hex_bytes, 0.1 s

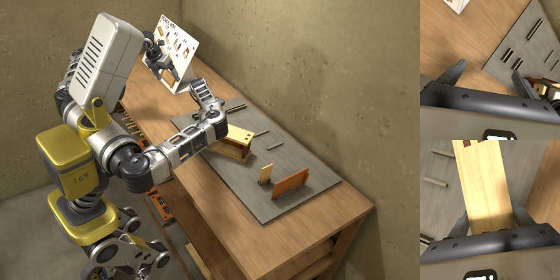R 80 903 1111, 43 88 -21, -46 1 -89, 80. L -153 807 1355, 38 91 14, 82 -27 -51, 99. Base. Camera 1014, 3 65 76, 100 -5 0

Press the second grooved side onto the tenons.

7FE8008057F57F77FB5E180080080080080080018B800800800
